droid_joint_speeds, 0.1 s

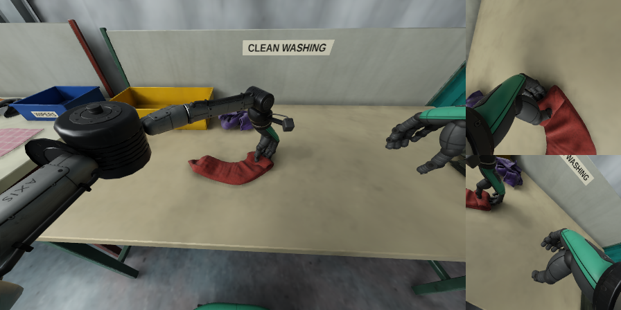R joints 50 112 -28 127 98 -55 23, 440 -359 1001, 0 1 -100, 100 10 0, 59, tips 15 10 124, 21 84 126, 4 84 126, -12 85 122, -28 87 109. L joints 101 2 -95 56 92 -69 1, 582 -74 842, -22 28 -93, -57 74 36, 27, tips 15 -26 124, 21 -67 125, 4 -68 125, -12 -68 121, -28 -69 109. Torso joints 184. Base. Head 3 32. Camera 177 4 1233, 73 4 -68, 5 -100 -1

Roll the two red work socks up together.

[0.00, 0.00, 0.00, 0.00, 0.00, 0.00, 0.00, 0.38, 0.000, 0.000, 0.000, 0.000, 0.000, 0.000, 0.000, 0.000, 0.000, 0.000, 0.000, 0.000, 0.000, 0.000, 0.000, 0.00, -0.08, 0.00, -0.13, 0.04, -0.12, -0.05, 0.80, 0.000, -0.009, 0.000, 0.000, 0.015, 0.000, 0.000, 0.015, 0.000, 0.000, 0.014, 0.000, 0.000, 0.016, 0.000, 0.000, 0.000, 0.000, 0.00, 0.00, 0.00]
